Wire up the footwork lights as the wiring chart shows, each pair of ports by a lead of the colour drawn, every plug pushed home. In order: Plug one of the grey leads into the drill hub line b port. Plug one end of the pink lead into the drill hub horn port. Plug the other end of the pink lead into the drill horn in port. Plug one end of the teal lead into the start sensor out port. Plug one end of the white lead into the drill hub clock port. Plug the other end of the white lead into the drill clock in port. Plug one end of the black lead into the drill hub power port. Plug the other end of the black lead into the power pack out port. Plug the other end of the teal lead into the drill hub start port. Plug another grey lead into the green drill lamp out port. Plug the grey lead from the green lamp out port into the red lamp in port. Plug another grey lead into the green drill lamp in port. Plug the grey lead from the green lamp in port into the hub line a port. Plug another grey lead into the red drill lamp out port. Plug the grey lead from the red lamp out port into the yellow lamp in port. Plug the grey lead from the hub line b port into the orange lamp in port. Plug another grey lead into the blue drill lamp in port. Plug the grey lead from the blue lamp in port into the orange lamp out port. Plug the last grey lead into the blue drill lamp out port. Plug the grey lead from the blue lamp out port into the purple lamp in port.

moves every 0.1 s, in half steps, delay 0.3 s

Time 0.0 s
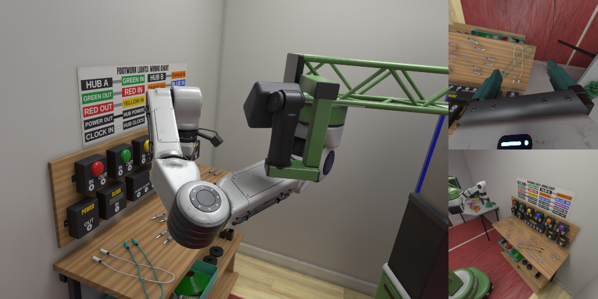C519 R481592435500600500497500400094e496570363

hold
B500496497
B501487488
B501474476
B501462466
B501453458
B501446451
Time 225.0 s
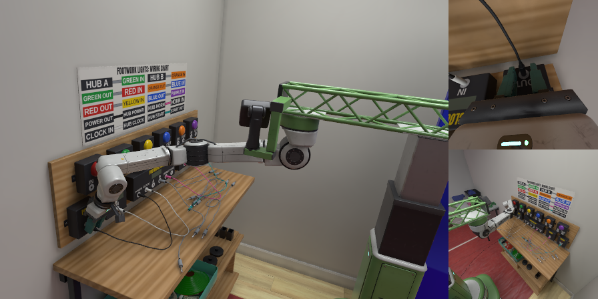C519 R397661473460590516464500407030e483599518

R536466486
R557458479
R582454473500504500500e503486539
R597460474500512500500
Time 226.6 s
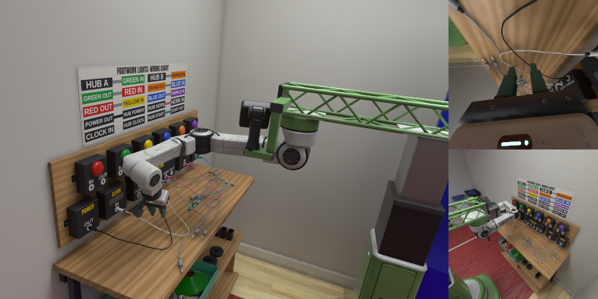C519 R455653493512588547403500526030e486592537

R581510557503612495500
R572506562503614495500
R561514563499612493500e587462618
R546510565498612495500
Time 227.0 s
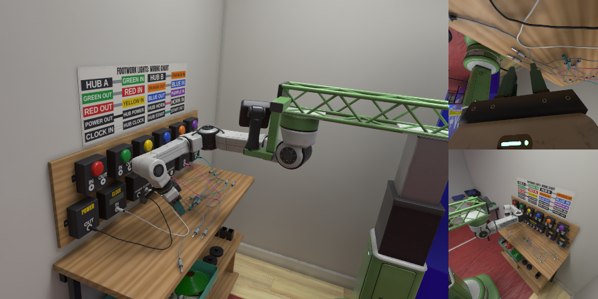C519 R474655505544586526450499586030e493593554

R528508571498614495500
R514512576496612494500
R503510581495610496500
R495510584495610497500
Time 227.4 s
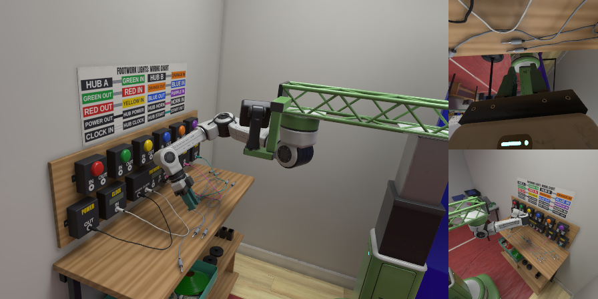C519 R485657518552584486527500596030e509584578

R489512588496608498500
R484514588496606498503
R474522590496600500500
R466528588496590500500
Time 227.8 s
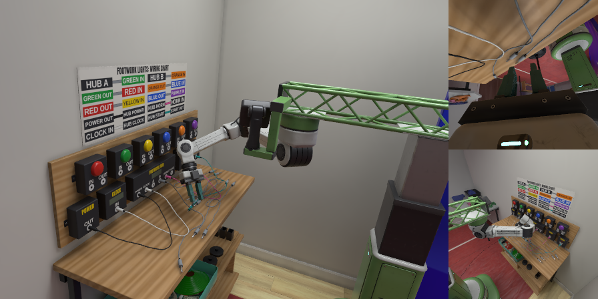C519 R486659533531582453583500556030e538588597

R463528571497566501500
R472522549497542501500
R484514523500522500500
R494504508
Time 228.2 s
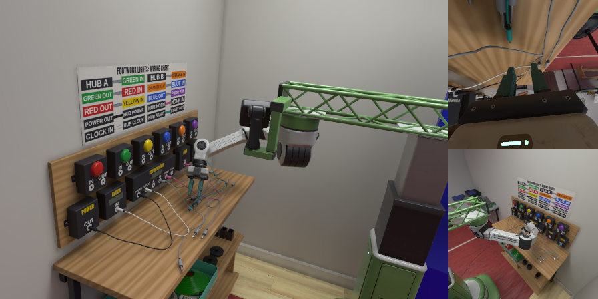C519 R480665554489580442598500481033e562591604

hold
hold
hold
R501500498499498502480
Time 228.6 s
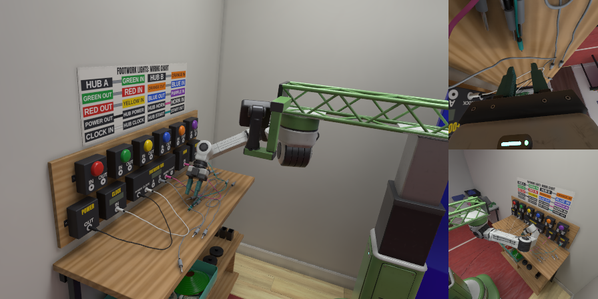C519 R477667558480580443594500467033e565593605

hold
R500500500500500500500
R500498500
hold
hold
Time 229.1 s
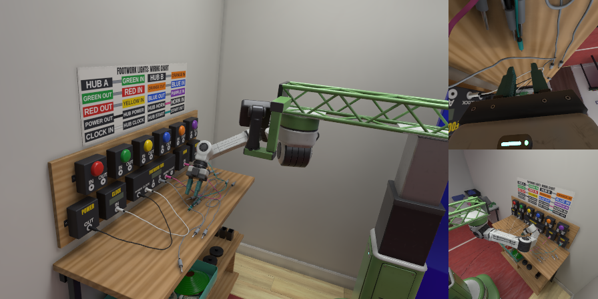C519 R477667558480580443595500468033e566594605

hold
hold
hold
hold
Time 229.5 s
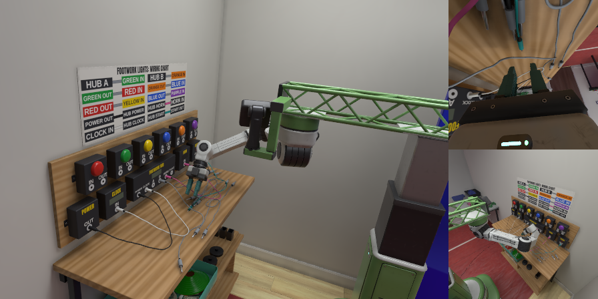C519 R476667558480580443595500467030e565593605

R502512501503502499500
R503534499505502498500
R503554499508504497500
R503568499508504497500
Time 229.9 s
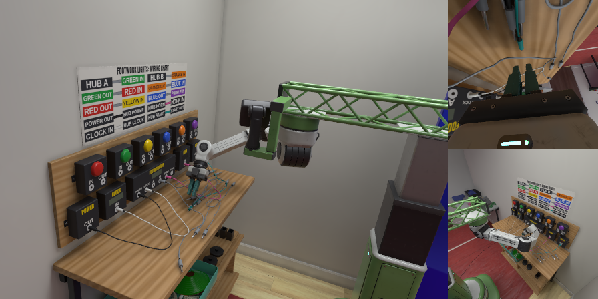C519 R476667558480580443595500467013e565593605

R503562499505502498500
R503542499503502499500
R500520500
R500508500
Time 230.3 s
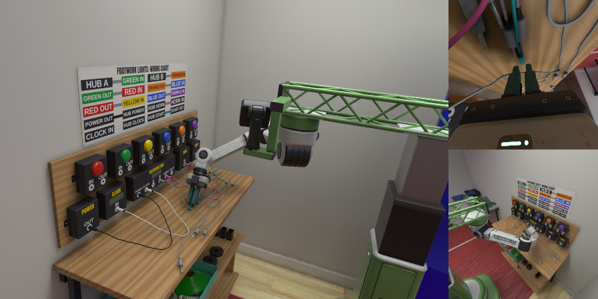C519 R477677558480583447594500465013e563596604

hold
hold
R500498500500500500487
hold
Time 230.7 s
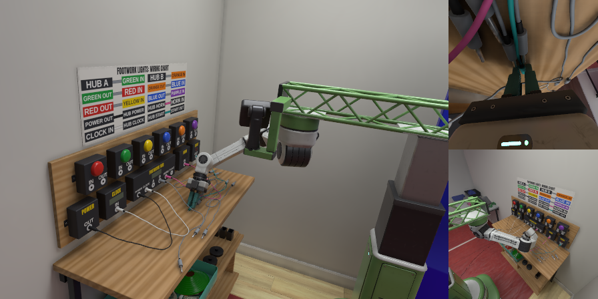C519 R477683558480583448593500464013e562599604

hold
hold
hold
hold
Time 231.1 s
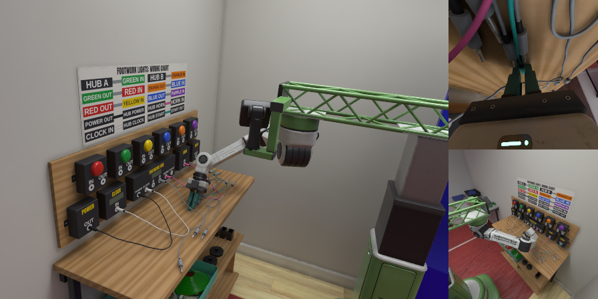C519 R477683558480583448593500464013e562599604

hold
hold
R500486500
R500468500
R502440501
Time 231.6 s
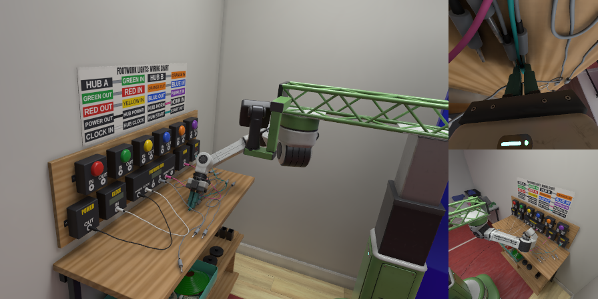C519 R477683558480583449593500464011e562599604

R504420500500496500500
R508402502502482501500
R517394502501464503500
R531384504498440504500e496454498
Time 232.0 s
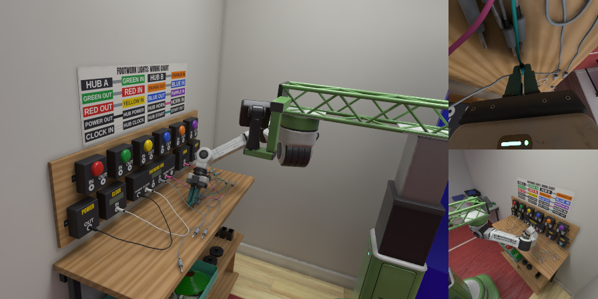C519 R477674558480584449594500465011e563595604

R543380507497420505500
R548378510497406505500
R548378512496402505500
R547388514494400504500
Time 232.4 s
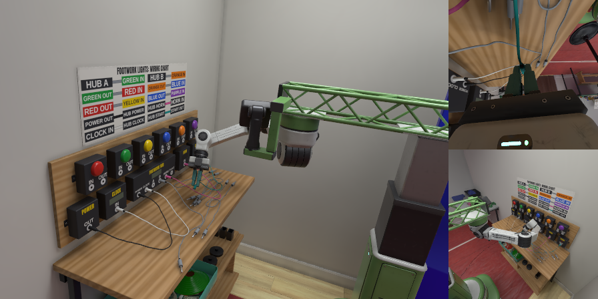C519 R481655559492584446599502488011e564583605

R543402516494398504500
R533430518494396504500
R524458518493394501500e436454471
R517480519494394499500e436450467
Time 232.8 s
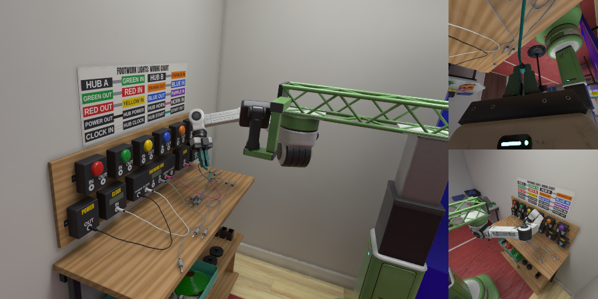C519 R492628562529583452579508561011e558572602

R512488521494394499500e444446464
R508494524492396498500e454464471
R504494524493396497500e467476477
R501494525494396495500e476462475
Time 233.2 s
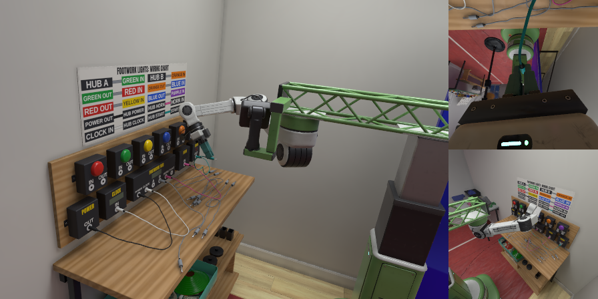C519 R497620566554582480516513598011e546562597

R500492522494394495500e489446472
R498492521495394493500e502452479
R496494522496396494500
R491498522497396492500e525482503
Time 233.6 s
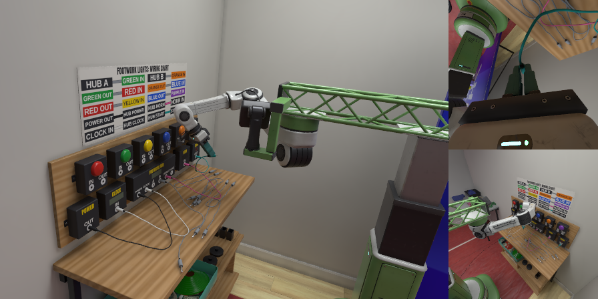C519 R498618571557580520446519582011e539555592

R488508525499396493500e535490510
R475534533502396492500e540504519
R465558541502396492500e545522526
R456580545503396493500e555554542
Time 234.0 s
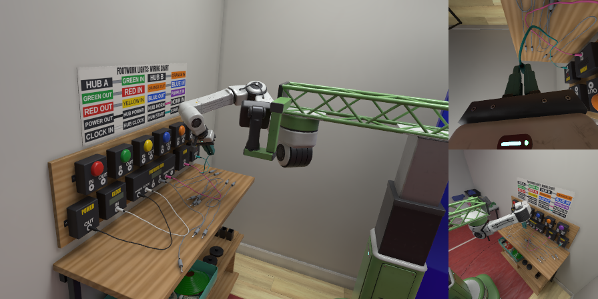C519 R497618575536578550408523530011e541547589

R450596549504396495500e569566546
R445602549504400495500
R442598547504406495500
R432586545503426499500
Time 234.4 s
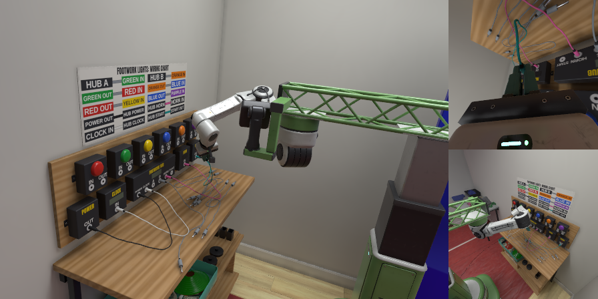C519 R488631585490576564417530452011e550552595

R421572544502448501500
R414558541502474501500
R413546538
R425534531
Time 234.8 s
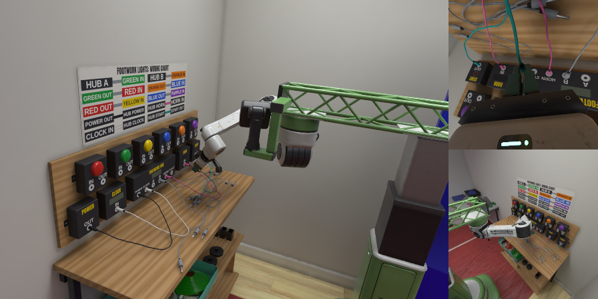C519 R475650594457575551459534415011e562563601

R441526525
R464514516
R480508508500500500500
R494502504
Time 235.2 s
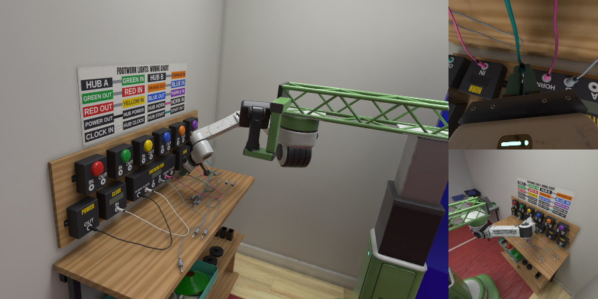C519 R458659601453574548466535413011e552572601

hold
hold
R497498501499500502500
R495498502
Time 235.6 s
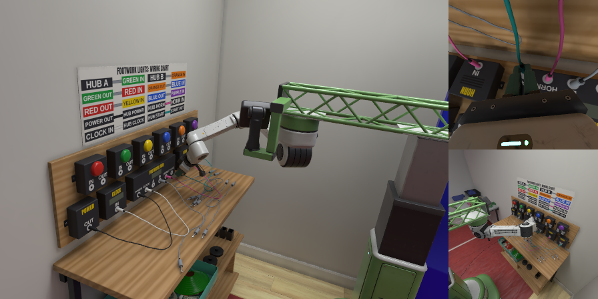C519 R454661603453574548466535413011e548574600

R491498505
R488498503
R487500505
R486500506
R482498505
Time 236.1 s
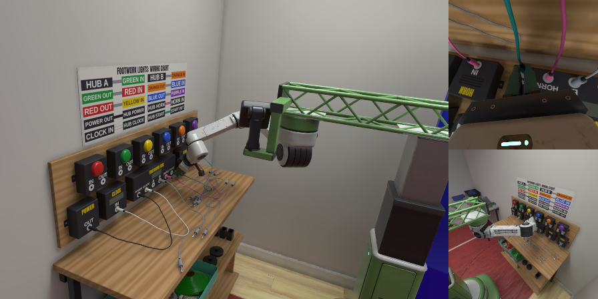C519 R453661603452574547466534412011e548575600

R479498507
R479498507
R479500507
hold
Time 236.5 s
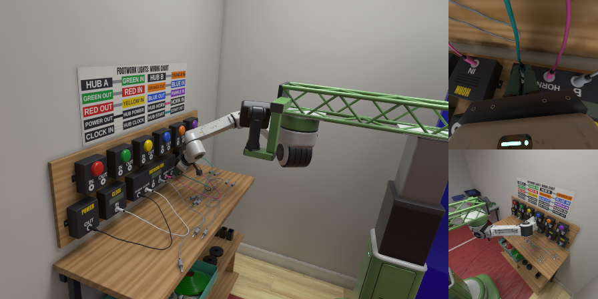C519 R450661604453575547466534412011e546575600

R487498505
Re499512502
hold
R487498505502498505500
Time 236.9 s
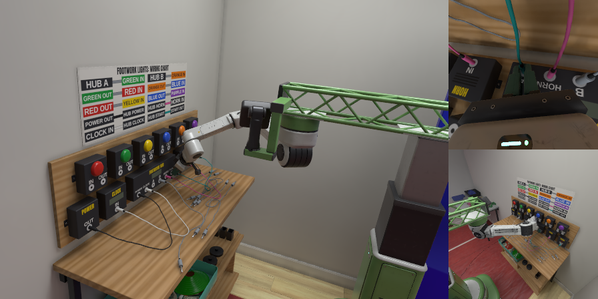C519 R449661605454575547466534413011e544575599

hold
hold
R492498503502498505519
R496498500
R498498499
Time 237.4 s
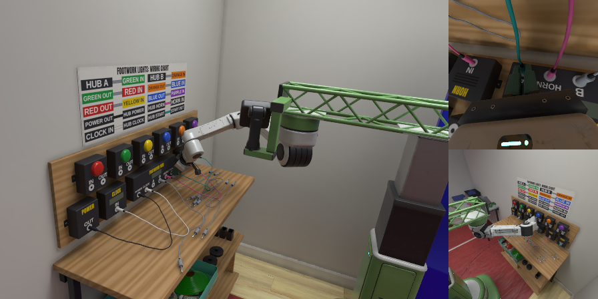C519 R449661605454575547466534413011e545576600

R498498499501498503500
R500500500
hold
hold
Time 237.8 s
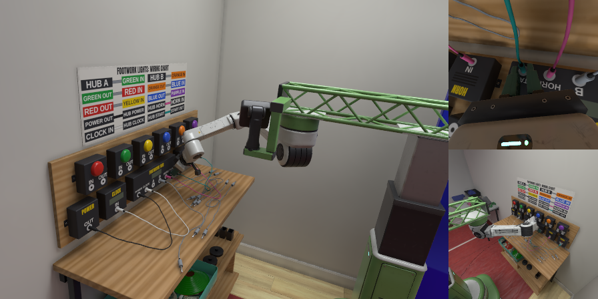C519 R449661605452574548466534413023e545576600

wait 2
R507492495
R517484488
R533474478
R550466471
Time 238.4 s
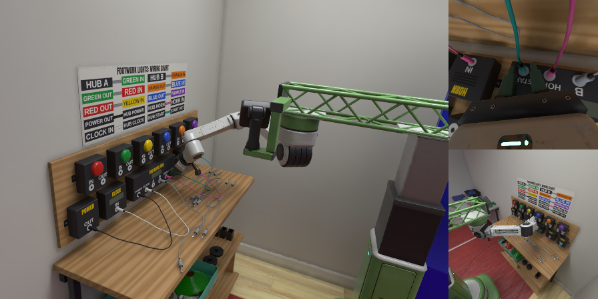C519 R449661605452574547466534412030e545576600

R573462464500502500500
R589464463500508500500
R593472465498524499500
R584482469496544500500
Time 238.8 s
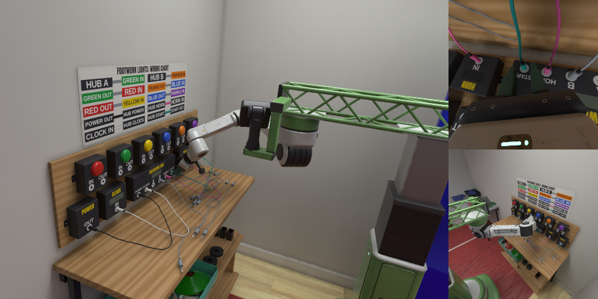C519 R455656601452574547466534412030e550571600

R571496477494570499500e467516495
R561506480491592500497e437538492
R553510481490604502500e427548489
R552510479492606503500e433544487
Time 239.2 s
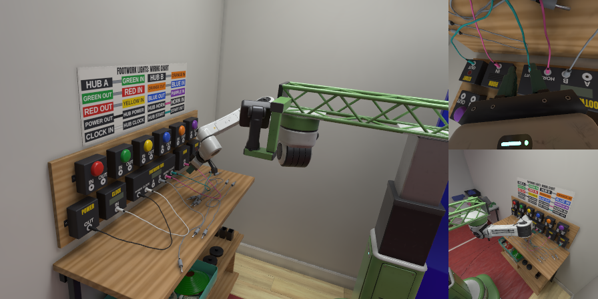C519 R473650593460574554452533419030e557565601

R552512474494606504500e434512479
R553514472496606505497e442482474
R550510471497606507500e458476477
R548510470497608507500e482498491
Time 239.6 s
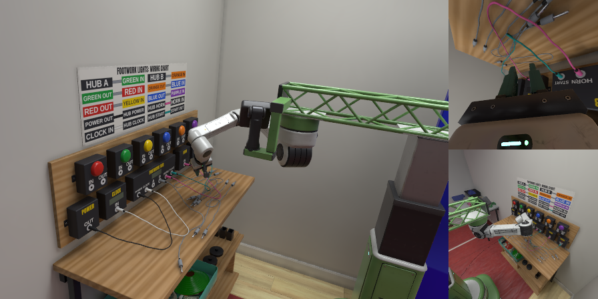C519 R485651590500578562410527466027e546573599

R544510468498608508500e496502498
R537512469500606509500
R527512471502604510500
R517512475503604508496
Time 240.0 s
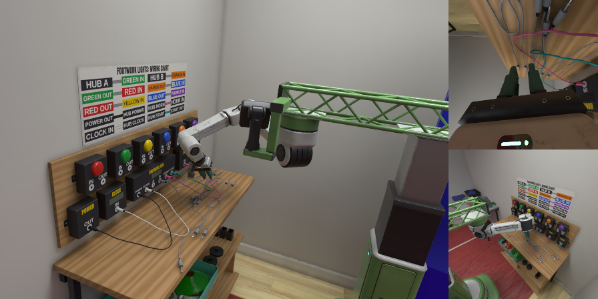C519 R496654584539581544410523537024e537570595

R503510479504604506500
R493510481505604507495
R487512485508604506500
R485512486509604504495
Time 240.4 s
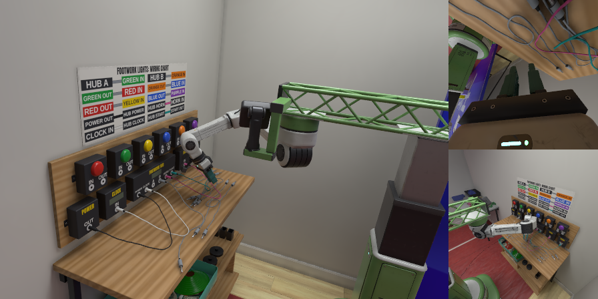C519 R502656578553584513451518586024e542575598

R484512488508604502500
R483510489509604500500
R480510490510604498500
R479510492508604497497
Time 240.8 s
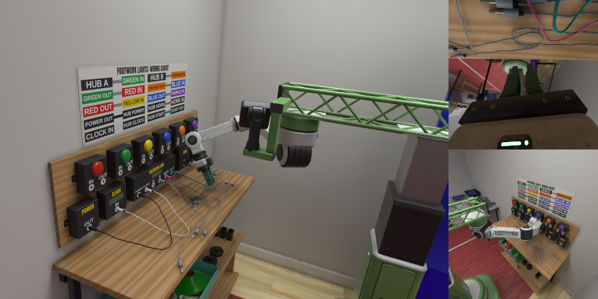C519 R500659574543586474532512594018e551581602

R478512496506604496500
R476514499507604495500
R470520503505598494500
R463524509504590495500
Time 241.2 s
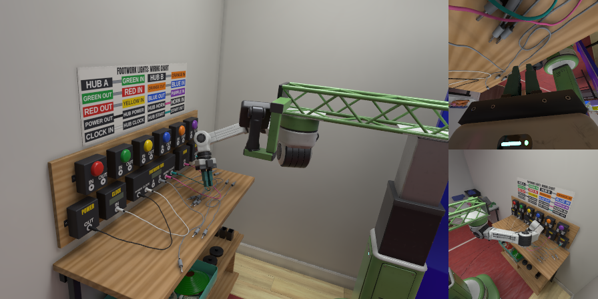C519 R496661572521588458583507555015e564583605

R464524509503570495500
R471518508502546496500
R484512506501522498500
R495504502500508500500
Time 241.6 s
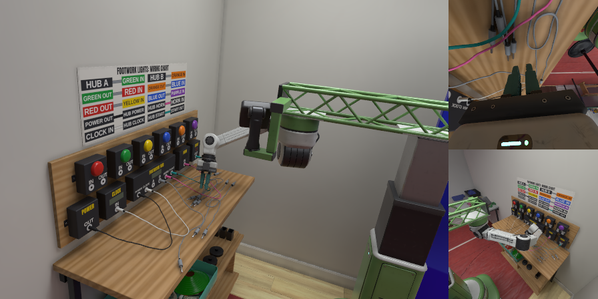C519 R489665573490590458598502479015e572582605

hold
hold
hold
R498512490509500495500
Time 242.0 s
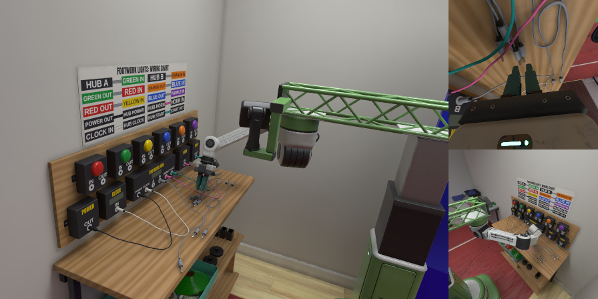C519 R485668574482591462591500458015e571581605

R495526482520500490500
R491544469534498485500
R489554463540500482500
R489552468534500485500e390474469
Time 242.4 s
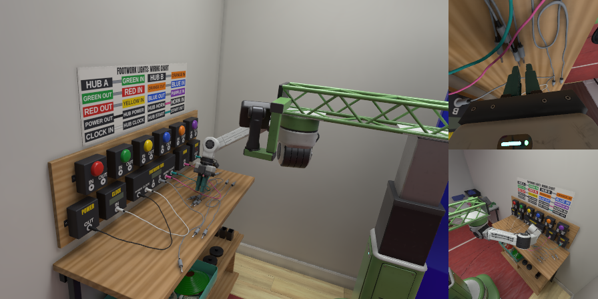C519 R485670573484592465591500458015e569580605

R493546481525500490500e431512482
R499534493e466522492
R498522495
R502520496
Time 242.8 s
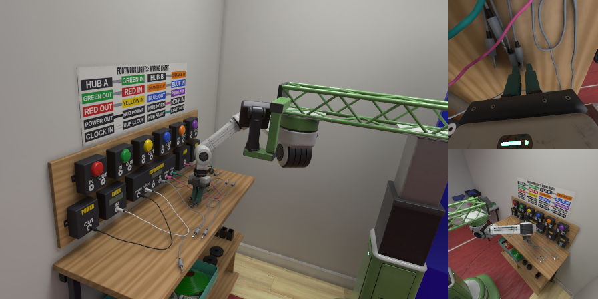C519 R483679567494599487591500458015e548572600

R502522496498498499486
hold
R505522494
hold
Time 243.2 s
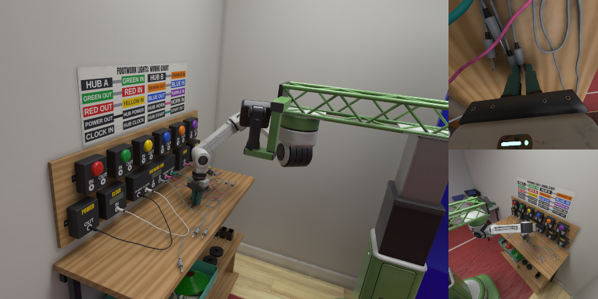C519 R482682567495600494591502458015e544573599

hold
hold
hold
R501514498496500498500
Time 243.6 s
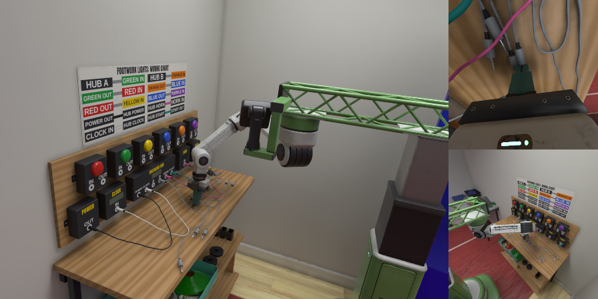C519 R483683566495600494591502458000e543573598

hold
hold
hold
R512514494
